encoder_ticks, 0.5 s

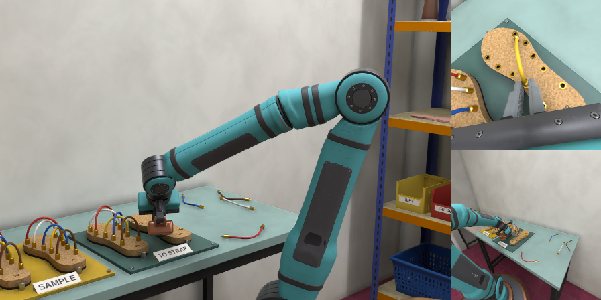R joints -37 -22 141 -46 55 -87, 438 123 60, 54 -33 -77, -50 -87 2, 10. Camera -980 1003 627, 77 -61 -21, -62 -79 1
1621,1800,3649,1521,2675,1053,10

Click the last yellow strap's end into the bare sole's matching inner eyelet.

1624,1810,3663,1509,2658,1071,0
